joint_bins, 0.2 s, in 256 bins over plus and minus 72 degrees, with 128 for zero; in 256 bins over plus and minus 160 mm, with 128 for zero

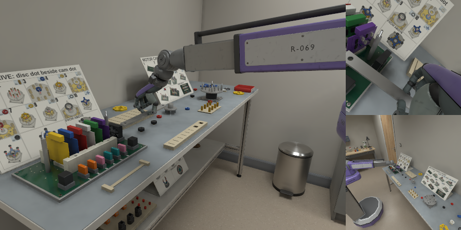R joints 26 82 157 8 -51 -16, 709 -279 99, -10 2 -99, 97 -22 -10, 0, tips 18 32 105, 19 61 104, 7 32 70, -8 29 64, -17 31 57. Torso joints 704. Base. Camera 336 520 394, 30 -90 -32, -95 -32 2

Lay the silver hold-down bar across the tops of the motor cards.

122 130 128 123 125 136 0 128 128 128 127 128 129 128 128 128 128 128 128 128 128 128 128 128 128 128
